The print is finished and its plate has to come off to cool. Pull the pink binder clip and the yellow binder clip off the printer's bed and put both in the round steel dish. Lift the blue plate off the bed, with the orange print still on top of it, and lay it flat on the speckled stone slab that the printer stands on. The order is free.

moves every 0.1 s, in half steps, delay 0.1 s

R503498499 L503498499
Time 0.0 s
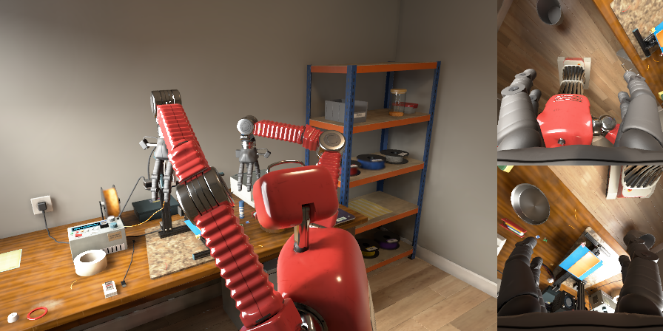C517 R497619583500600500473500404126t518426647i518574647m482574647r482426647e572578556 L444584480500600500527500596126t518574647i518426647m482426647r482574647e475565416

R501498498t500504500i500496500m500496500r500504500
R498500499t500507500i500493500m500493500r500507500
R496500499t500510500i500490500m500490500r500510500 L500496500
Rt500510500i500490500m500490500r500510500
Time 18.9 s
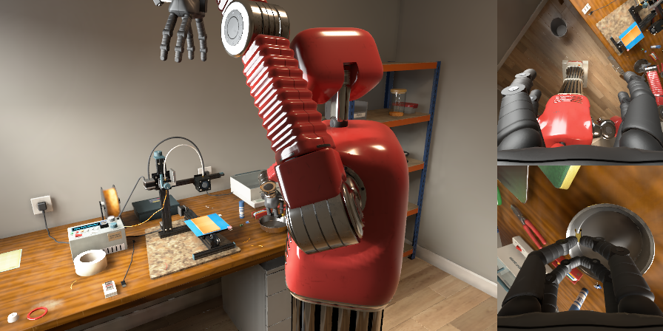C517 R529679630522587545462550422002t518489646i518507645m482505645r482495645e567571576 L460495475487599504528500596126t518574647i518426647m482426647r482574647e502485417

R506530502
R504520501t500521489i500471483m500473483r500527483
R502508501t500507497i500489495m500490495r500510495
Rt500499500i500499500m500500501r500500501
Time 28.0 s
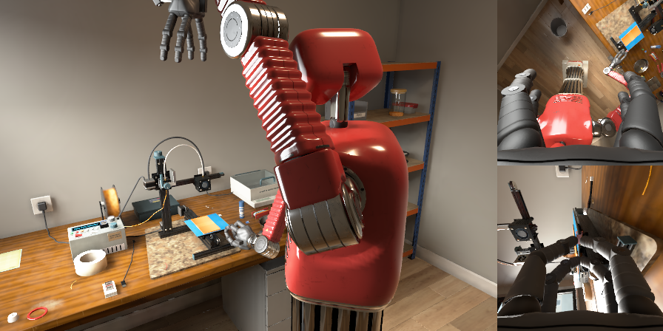C517 R476672578439514578508599489002t518490646i518508644m482505645r482495645e547596568 L460495475487599504528500596126t518574647i518426647m482426647r482574647e502486417

R551460530470518494500
R558468548466522493500
R560482568463526492500
R562498579459528491500
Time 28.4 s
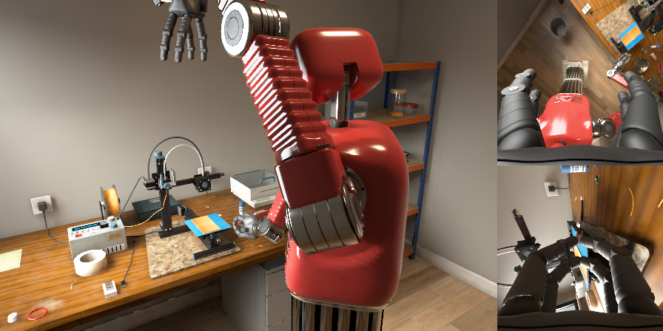C517 R487666585451533581509594467002t518490646i518508644m482505645r482495645e560583574 L460495475487599504528500596126t518574647i518426647m482426647r482574647e502486417

R562506586459530491500
R564508588459532491500
R564508588461532489500
R565508591461534489500
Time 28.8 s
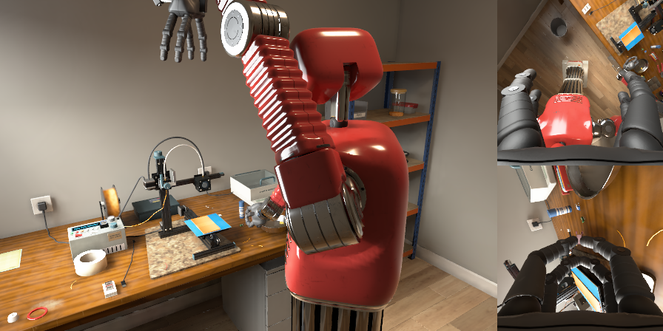C517 R500668603471559576505580440002t518490646i518508644m482505645r482495645e571571576 L460495475487599504528500596126t518574647i518426647m482426647r482574647e502486417

R565510591464536488500
R562510588466536487500
R562510586466536487500
R555508577468534487500
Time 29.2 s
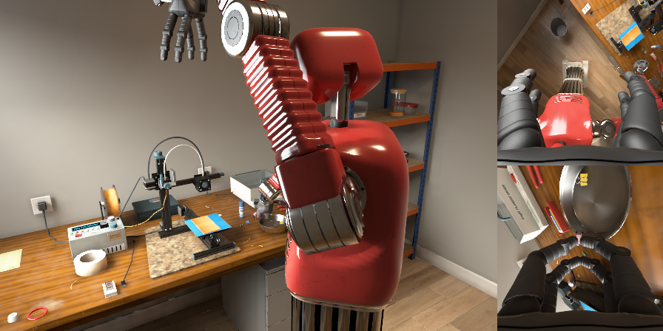C517 R514671622495578563494562422002t518490646i518508644m482505645r482495645e574567576 L460495475487599504528500596126t518574647i518426647m482426647r482574647e502486417

R544506559475526492500t500528483i500467479
R528504537485518495500
R515500518492510497500
hold
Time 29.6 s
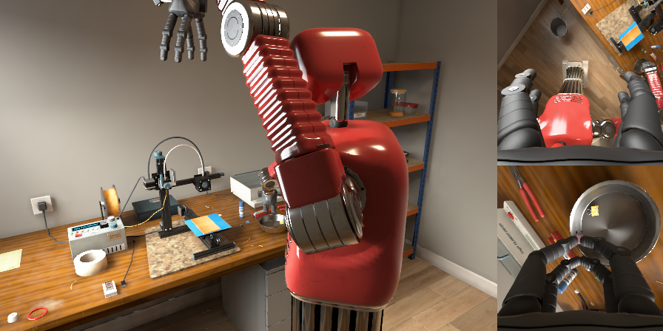C517 R522673633509586549483550415002t518490646i518508644m482505645r482495645e572568576 L460495475487599504528500596126t518574647i518426647m482426647r482574647e502486417

hold
hold
R501506498
R501514498
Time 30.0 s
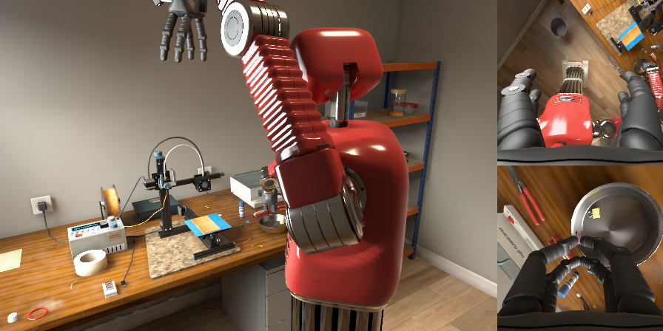C517 R522673633510587549482550415002t518490646i518508644m482505645r482495645e572568576 L460495475487599504528500596126t518574647i518426647m482426647r482574647e502486417

R502526501
R502534501501500498500
R502540501e470518501
R500540500
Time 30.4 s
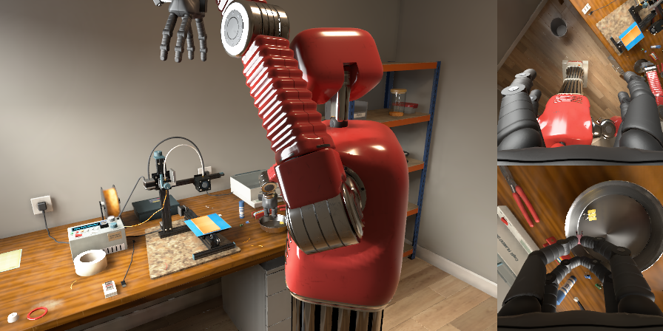C517 R522681633510587549483550415002t518490646i518508644m482505645r482495645e568572576 L460495475487599504528500596126t518574647i518426647m482426647r482574647e502486417

R498530499
R503520499t500522488i500474486m500472482r500528482
R503508499t500508496i500490496m500490495r500510495
Rt500499500i500499500m500500501r500500501
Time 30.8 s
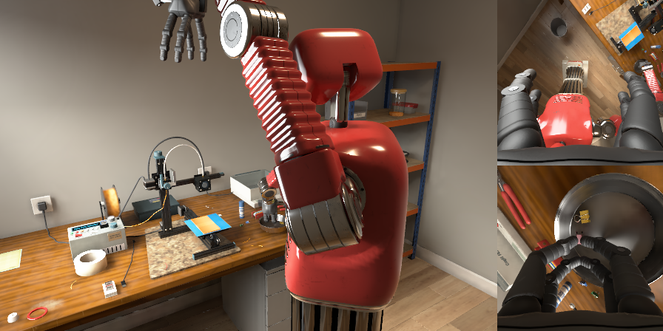C517 R522686633510586549483550415004t518490646i518510646m482505645r482495645e564574576 L460495475487599504528500596126t518574647i518426647m482426647r482574647e502486418

Ri500499499m500501500r500499500
hold
Rt500501499i500498498m500500499r500500499
Rt500499499i500500498m500502499r500498499
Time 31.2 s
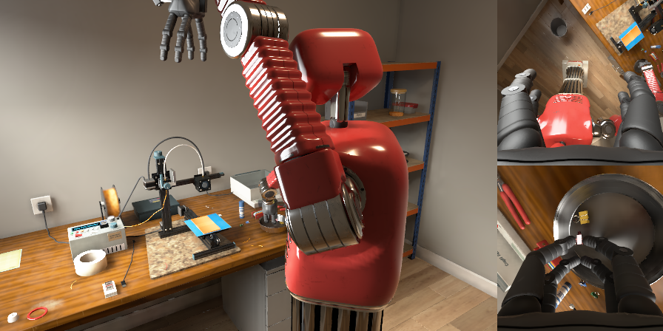C517 R522686633510586549483550415010t518487647i518512646m482507646r482493646e564574576 L460495475487599504528500596126t518574647i518426647m482426647r482574647e502486418

Rt500498499i500501499m500503500r500497500
Rt500498499i500501499m500502500r500498500
hold
Rm500501500r500499500
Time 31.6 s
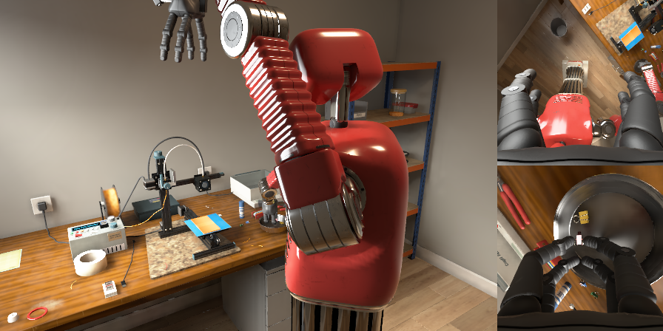C517 R522686633510587549483550415013t518484645i518513644m482509645r482491645e564574576 L460495475487599504528500596126t518574647i518426647m482426647r482574647e502486418

Rt500500501i500501502m500505501r500495501
Ri500502502m500506501r500494501
hold
hold
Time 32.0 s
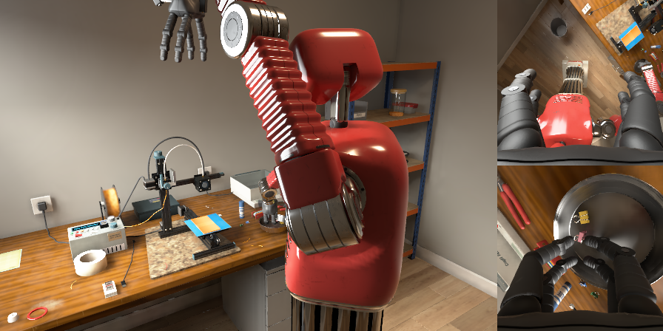C517 R522686633510586549483550415015t518484646i518515646m482514646r482486646e564574576 L460495475487599504528500596126t518574647i518426647m482426647r482574647e502486418

R500488500i500501500
R500476500
R502458501
R504444501
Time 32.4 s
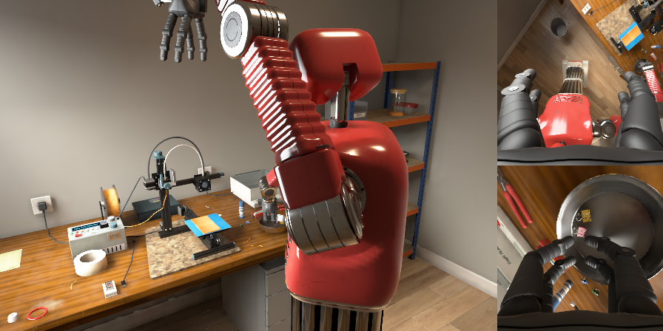C517 R522682633510586549483550415015t518484646i518515646m482515647r482485647e567572576 L460495475487599504528500596126t518574647i518426647m482426647r482574647e502486418

R500436500
R501438498
R501452498
R502468501
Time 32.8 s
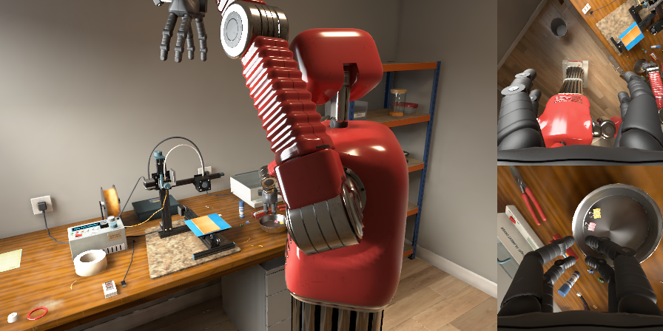C517 R522670633510586549483550415015t518484646i518515646m482515647r482485647e573566576 L460495475487599504528500596126t518574647i518426647m482426647r482574647e502486418

R500484500
hold
hold
hold
hold
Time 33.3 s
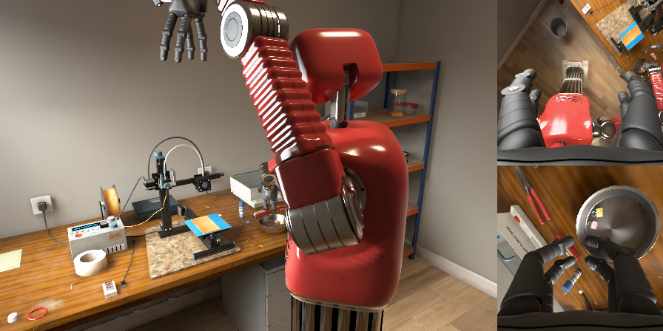C517 R522668633510587549483550415015t518484646i518515646m482515647r482485647e574566576 L460495475487599504528500596126t518574647i518426647m482426647r482574647e502486418

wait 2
L500502500e499498491
Re504504499 L500506500e496502488
Re509508499 L501512498e493510489
R503496499e511510499 L503514499e494518494
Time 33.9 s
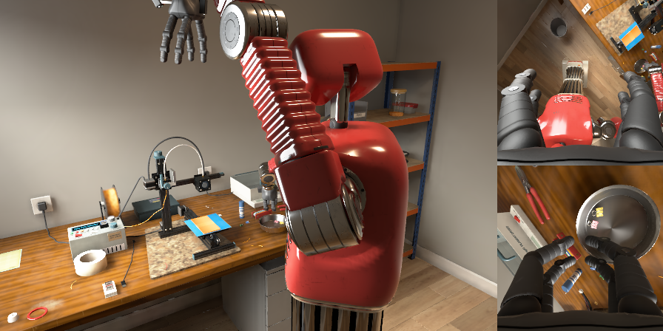C517 R522668633510586549483550415015t518484646i518515646m482515647r482485647e575567576 L459497475487599504528500596126t518574647i518426647m482426647r482574647e501487416

Re513512498 L502520501e494522494
Re513516498 L502522501e495526496
Re515520499 L501528498e493530496
Re516522497 L501530498e494534494
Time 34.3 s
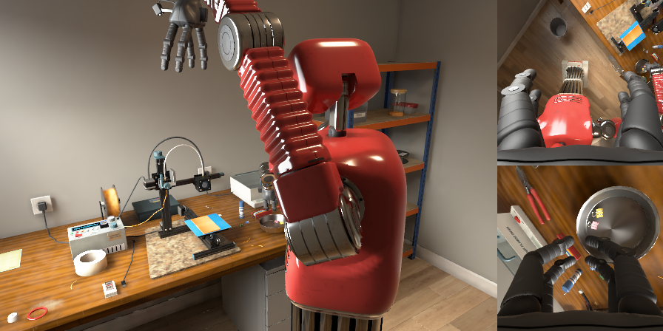C517 R522668633510587549483550415015t518484646i518515646m482515647r482485647e577570576 L460502475487599504528500596126t518574647i518426647m482426647r482574647e500492415

Re518524497 L501534498e492536493
Re518528496 L502536501e491538495
Re518528496 L502538501e492536491
Re516528495 L502542501e494536487
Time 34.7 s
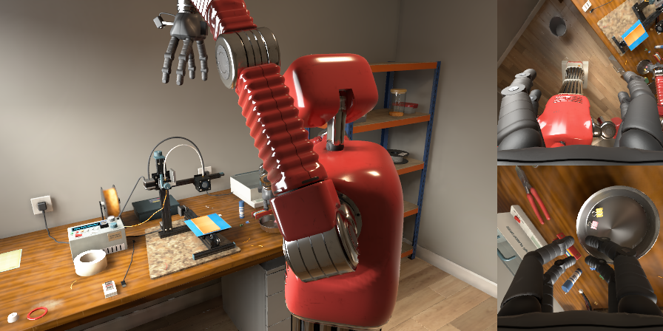C517 R522668633510586549483550415015t518484646i518516646m482515647r482485647e581575575 L459510475487599504528500596126t518574647i518426647m482426647r482574647e498499414

R502496501e516528497 L501542498e492536487
Re516530495 L501542498e489538488
Re516532495 L500546500e489538488
Re514530496 L500542500e489538488
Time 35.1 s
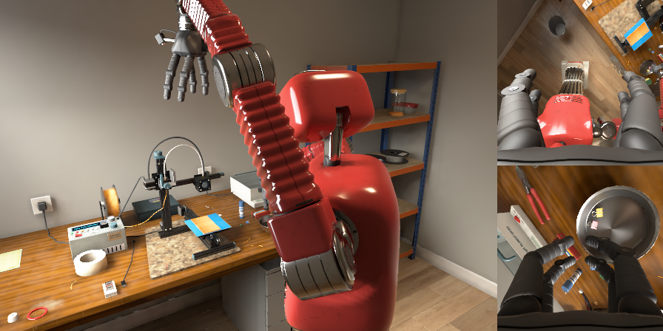C517 R522668633510587549483550415015t518484646i518516646m482515647r482485647e583580574 L459519475487599504528500596126t518574647i518426647m482426647r482574647e497505412

Re512530496 L503540499e489538490
Re512532496 L503540499e490540492
Re512534496 L502540501e489542494
Re512534496 L500538500e489542496
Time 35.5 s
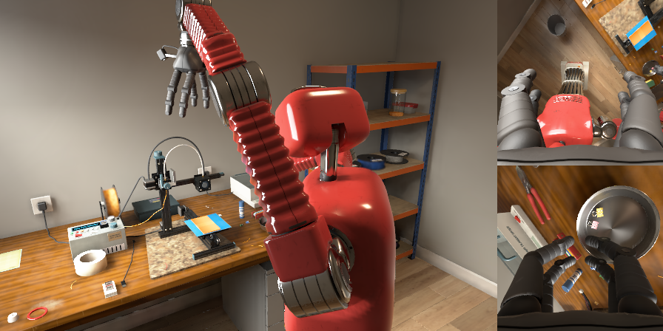C517 R522668633510587549483550415015t518484646i518516646m482515647r482485647e587588573 L459529475487599504528500596126t518574647i518426647m482426647r482574647e494515410

Re510534495 L501538498e489542496
Re510534495 L501536498e491542497
R501500498e510536495 L503536499e490544499
Re508536494 L502532501e491544503
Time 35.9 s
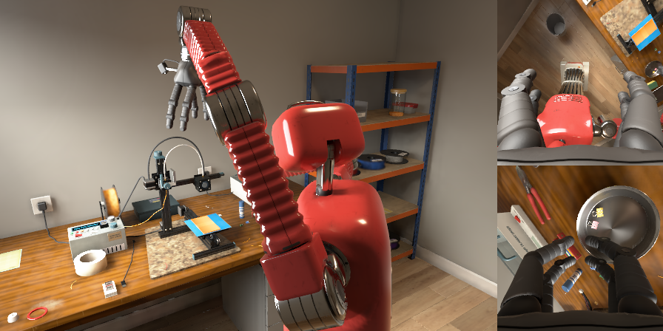C517 R522668633510586549483550415015t518484646i518516646m482515647r482485647e588593573 L459536475487599504528500596126t518574647i518426647m482426647r482574647e492521409

R500498500e508534496 L502528501e494542504
R502498501e506528496 L502526501e496534501
Re503522497 L503522499e494526498
Re503516499 L503516499e495518496
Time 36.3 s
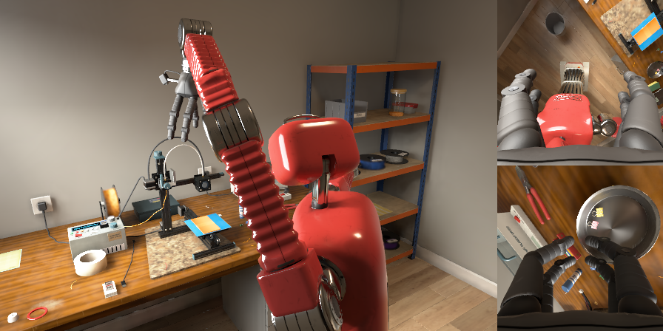C517 R522668633510586549483550415015t518484646i518516646m482515647r482485647e590601572 L459543475487599504528500596126t518574647i518426647m482426647r482574647e491531410

L503512499e495514496
R500500500 L503508499e497508497
Le497504495
hold
